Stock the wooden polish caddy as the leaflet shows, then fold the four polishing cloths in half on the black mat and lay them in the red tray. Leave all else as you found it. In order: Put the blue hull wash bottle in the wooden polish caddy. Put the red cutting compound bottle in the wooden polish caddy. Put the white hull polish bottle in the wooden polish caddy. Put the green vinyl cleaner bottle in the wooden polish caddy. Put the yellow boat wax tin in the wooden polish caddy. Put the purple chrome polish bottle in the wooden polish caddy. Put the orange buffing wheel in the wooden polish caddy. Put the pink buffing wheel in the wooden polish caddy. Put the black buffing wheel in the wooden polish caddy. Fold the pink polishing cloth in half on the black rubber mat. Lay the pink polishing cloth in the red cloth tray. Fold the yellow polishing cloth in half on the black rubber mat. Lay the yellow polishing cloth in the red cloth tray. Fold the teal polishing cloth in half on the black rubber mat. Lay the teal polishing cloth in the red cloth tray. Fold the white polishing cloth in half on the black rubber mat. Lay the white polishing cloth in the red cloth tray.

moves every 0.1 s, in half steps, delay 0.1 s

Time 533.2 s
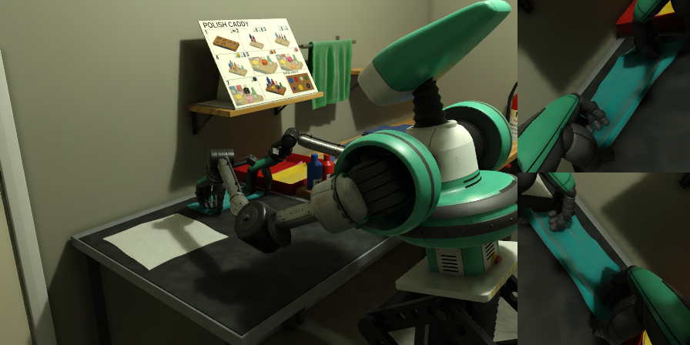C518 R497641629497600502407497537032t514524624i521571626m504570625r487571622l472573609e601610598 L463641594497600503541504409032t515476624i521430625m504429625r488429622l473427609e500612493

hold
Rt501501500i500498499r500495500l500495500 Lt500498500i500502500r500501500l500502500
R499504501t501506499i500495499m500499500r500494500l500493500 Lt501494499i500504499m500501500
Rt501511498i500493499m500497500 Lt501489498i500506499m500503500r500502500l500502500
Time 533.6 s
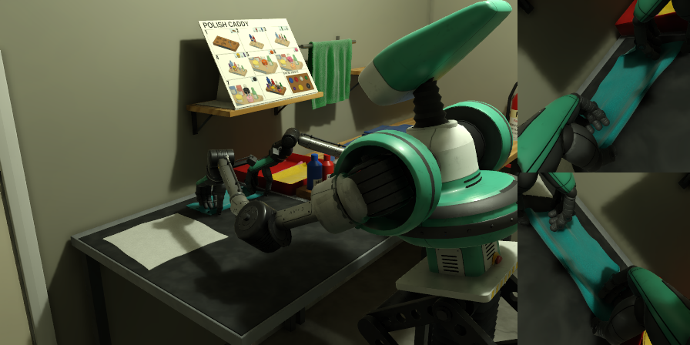C518 R497641629497600502407497537031t515524624i521569625m504570625r487567622l472569609e600610598 L463641594498600503541504409031t515476624i521431625m504429625r488430622l472428609e500612493

Rt502517496i500491498m500496499 Lt501484496i500507498m500504499r500506500l500505500
Rt501512497i500494499m500496499r500498500 Lt501488497i500506499m500504499r500506500l500506500
Rt500505499r500497500l500498500 Lt499508502i500497501m500501501r500500499l500499500
Rt500500501m500497500l500497500 L500500500t499509503m500499501r500501500l500501500
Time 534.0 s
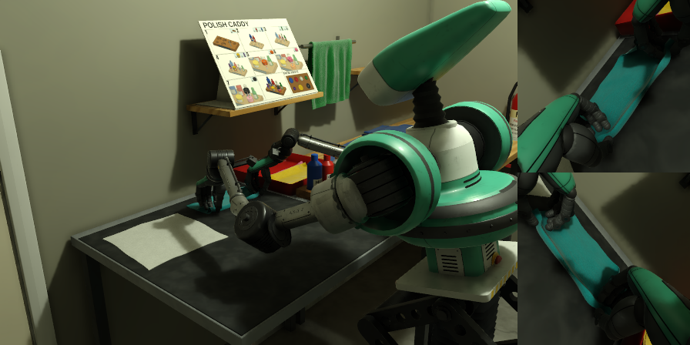C518 R497641629497600502407496537011t516538621i521561624m504567624r487565622l472567609e600610598 L463641594498600503541504409012t516462621i521438624m504433624r488435622l472433609e500612493

Rt500497501r500497500 Lt499503501i500499500m500500501r500503500l500503500
Rt500498501l500498500 L501502501t500495499i500503499m500501499
R499502501t500498501i500500501r500498500l500498500
Rt500501500i500499500m500498500 Lt501492498i500504499m500502499
